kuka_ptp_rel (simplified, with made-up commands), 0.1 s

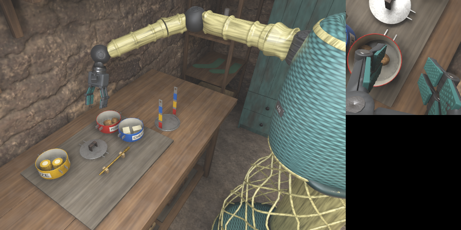R joints 91 41 74 71 116 59 -54, 933 -250 144, 11 40 -91, 97 -25 1, 65. Torso joints 753. Base. Camera 534 633 824, 2 -77 -63, -100 -6 4

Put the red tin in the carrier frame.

PTP_REL {A1 -0.83, A2 -0.21, A3 0.04, A4 -0.57, A5 0.10, A6 -0.37, A7 -0.90}
GRIP(25.8)
